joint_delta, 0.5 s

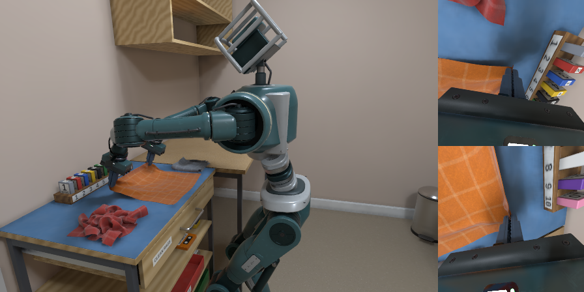R joints 85 27 -100 76 -110 64 -35, 614 -139 859, 37 0 -93, 93 2 37, 3. L joints 89 26 -106 76 74 -61 -30, 613 140 863, 37 1 -93, 93 4 37, 2. Torso joints 376. Base. Camera -139 973 1303, 31 -91 -27, -95 -31 -2

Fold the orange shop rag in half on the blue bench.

R499506500502500497497497 L497504502496498509495499 B500500500
